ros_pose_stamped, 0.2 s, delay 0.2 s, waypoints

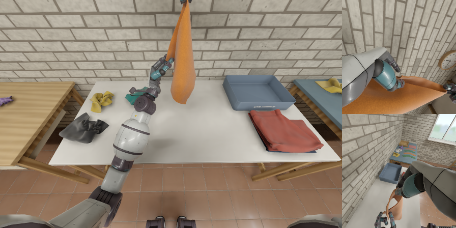R 684 -48 1411, 39 -2 -92, -5 -100 0, 0, tips 20 50 154, 24 68 156, 9 56 81. L 723 7 1189, 23 -71 67, -97 -22 10, 16, tips 21 -33 153, 23 -83 155, 9 -55 93. Base. Head 0 52. Camera 164 0 1482, 62 0 -79, 0 -100 0
right_pose: {position: {x: 0.6835, y: -0.0480, z: 1.4110}, orientation: {x: 0.980, y: -0.022, z: 0.199, w: 0.006}}
right_gripper: {position: 0.0000}
right_thumb: {thumb_x: 0.0204, thumb_y: 0.0498, thumb_z: 0.1542}
right_index: {index_x: 0.0244, index_y: 0.0683, index_z: 0.1560}
right_middle: {middle_x: 0.0087, middle_y: 0.0555, middle_z: 0.0805}
left_pose: {position: {x: 0.7226, y: 0.0069, z: 1.1895}, orientation: {x: 0.343, y: -0.217, z: 0.700, w: 0.588}}
left_gripper: {position: 0.0156}
left_thumb: {thumb_x: 0.0215, thumb_y: -0.0328, thumb_z: 0.1528}
left_index: {index_x: 0.0230, index_y: -0.0831, index_z: 0.1545}
left_middle: {middle_x: 0.0087, middle_y: -0.0545, middle_z: 0.0929}
base: {forward: 0.0000, left: 0.0000, turn_left: 0.000}
head: {pan: -0.001, tilt: 0.907}

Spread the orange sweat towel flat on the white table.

right_pose: {position: {x: 0.6831, y: -0.0472, z: 1.4118}, orientation: {x: 0.979, y: -0.017, z: 0.201, w: 0.006}}
right_thumb: {thumb_x: 0.0216, thumb_y: 0.0606, thumb_z: 0.1510}
right_index: {index_x: 0.0266, index_y: 0.0579, index_z: 0.1532}
right_middle: {middle_x: 0.0087, middle_y: 0.0556, middle_z: 0.0805}
left_pose: {position: {x: 0.7235, y: 0.0059, z: 1.1886}, orientation: {x: 0.345, y: -0.219, z: 0.699, w: 0.586}}
left_gripper: {position: 0.0147}
left_thumb: {thumb_x: 0.0216, thumb_y: -0.0326, thumb_z: 0.1528}
left_index: {index_x: 0.0229, index_y: -0.0820, index_z: 0.1545}
left_middle: {middle_x: 0.0086, middle_y: -0.0545, middle_z: 0.0923}
base: {forward: 0.0000, left: -0.0001, turn_left: 0.000}
head: {pan: 0.000, tilt: 0.907}
